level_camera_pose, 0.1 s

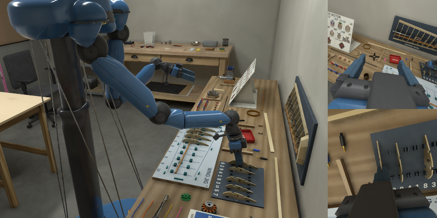R 336 722 1039, 24 97 -8, -33 0 -95, 2. L 156 442 1495, 94 34 -6, -6 0 -100, 94. Base. Camera 752, -1 40 92, 100 2 0
R584680510524597492467500405002 L539610624594534494494500400094 B500500500

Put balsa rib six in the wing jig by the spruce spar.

R584678510524597492467500405000
